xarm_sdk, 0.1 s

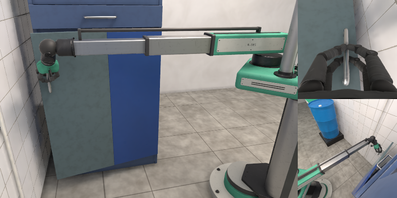R 973 627 783, 62 -31 -72, 45 89 0, 0, tips 19 -7 144, 18 6 144, -18 5 144, -18 -9 145. Camera -34 1326 1156, 47 -79 -40, -86 -51 1
arm.set_servo_cartesian([972.6, 627.0, 783.4, 180.0, 43.9, 153.0])
arm.set_gripper_position(0)
arm.move_thumb(18.9, -7.2, 144.2)
arm.move_index(18.4, 6.3, 143.7)
arm.move_middle(-18.4, 5.5, 143.5)
arm.move_ring(-18.4, -8.8, 144.8)

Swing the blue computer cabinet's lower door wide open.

arm.set_servo_cartesian([925.8, 653.5, 783.4, 180.0, 43.9, 154.0])
arm.move_thumb(18.0, -6.3, 144.1)
arm.move_index(18.4, 4.2, 143.6)
arm.move_middle(-18.4, 4.3, 143.2)
arm.move_ring(-18.4, -3.8, 142.8)
